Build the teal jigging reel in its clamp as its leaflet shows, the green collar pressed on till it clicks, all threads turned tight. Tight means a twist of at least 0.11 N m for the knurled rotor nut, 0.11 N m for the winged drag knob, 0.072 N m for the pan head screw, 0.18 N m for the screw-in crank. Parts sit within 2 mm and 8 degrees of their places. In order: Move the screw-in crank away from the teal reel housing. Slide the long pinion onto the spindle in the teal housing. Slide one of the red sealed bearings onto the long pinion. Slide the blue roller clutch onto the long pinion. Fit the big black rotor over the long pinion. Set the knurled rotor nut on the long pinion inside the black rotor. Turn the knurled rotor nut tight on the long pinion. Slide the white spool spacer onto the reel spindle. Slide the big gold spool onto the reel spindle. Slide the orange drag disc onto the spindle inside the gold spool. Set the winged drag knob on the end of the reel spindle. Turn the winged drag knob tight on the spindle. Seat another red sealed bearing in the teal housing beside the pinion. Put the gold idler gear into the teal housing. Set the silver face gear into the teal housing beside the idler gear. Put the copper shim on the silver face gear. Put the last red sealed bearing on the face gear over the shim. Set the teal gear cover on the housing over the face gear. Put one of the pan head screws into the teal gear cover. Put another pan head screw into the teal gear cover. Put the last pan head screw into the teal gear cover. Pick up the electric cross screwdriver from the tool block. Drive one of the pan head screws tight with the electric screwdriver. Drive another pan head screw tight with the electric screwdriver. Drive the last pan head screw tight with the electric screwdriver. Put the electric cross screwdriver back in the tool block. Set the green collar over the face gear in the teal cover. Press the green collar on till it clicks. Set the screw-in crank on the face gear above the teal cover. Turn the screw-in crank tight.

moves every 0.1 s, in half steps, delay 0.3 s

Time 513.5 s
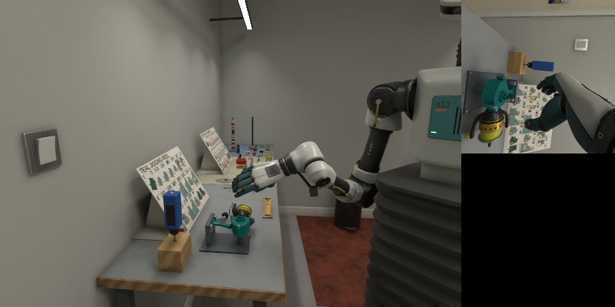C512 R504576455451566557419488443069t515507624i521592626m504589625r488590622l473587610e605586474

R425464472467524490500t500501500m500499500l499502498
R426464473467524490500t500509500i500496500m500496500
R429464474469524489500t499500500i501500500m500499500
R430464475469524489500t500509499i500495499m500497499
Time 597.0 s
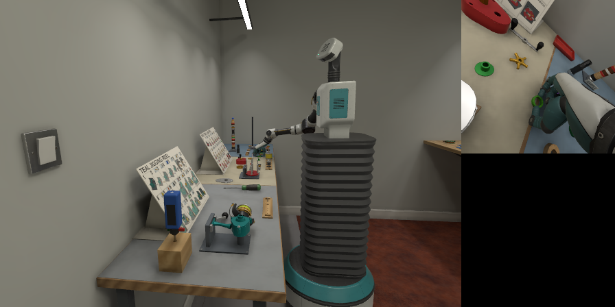C512 R553626791500600500401500515011t518528606i518565608m506544567r490540559l479540554e643557740

R508488497
R507476500m500501498r500501499l500501499
R507460500
R508452501
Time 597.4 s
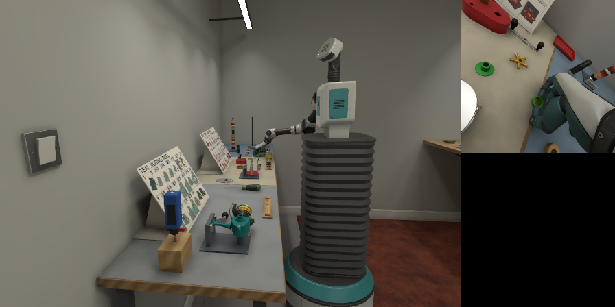C512 R553626790500600500401500515011t518528607i518565608m506544564r490541557l478541552e643557740

R508452501r499502499l500501499
R510464500
hold
hold
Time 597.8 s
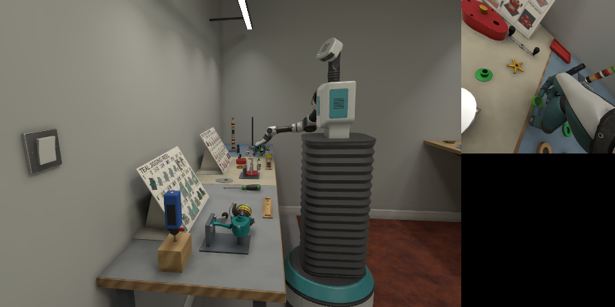C512 R553619790500600500401500515012t518528607i518565608m506545563r490542556l478541551e647553743

R507496500
hold
R505492496500502500500
R485476481500510500500
